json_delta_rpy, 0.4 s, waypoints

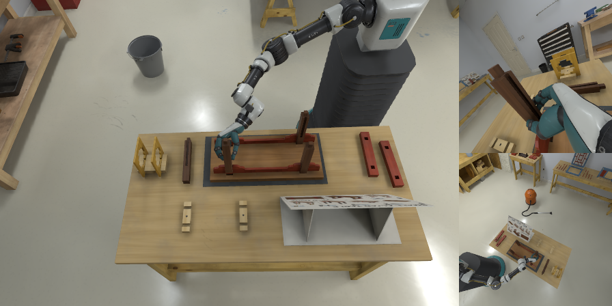R 571 -715 131, 90 -4 -43, -3 -100 2, 22, tips 15 27 124, 24 64 126, 7 64 125, -10 41 58, -21 38 54. Base. Camera 1177 -659 1156, -52 -4 -85, 2 100 -6

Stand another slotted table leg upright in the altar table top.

{"arm": {"position": {"x": 0.0, "y": -0.1, "z": -10.7}, "grip": 0.08, "thumb": {"thumb_x": 3.9, "thumb_y": 28.8, "thumb_z": -10.8}, "index": {"index_x": -2.4, "index_y": -15.9, "index_z": -5.3}, "middle": {"middle_x": -1.4, "middle_y": -13.5, "middle_z": -5.0}, "ring": {"ring_x": -0.1, "ring_y": 0.2, "ring_z": -0.6}, "little": {"little_x": 0.5, "little_y": -0.1, "little_z": 0.3}}, "base": {"forward": 0.3, "left": 0.5, "turn_left": -0.1}}
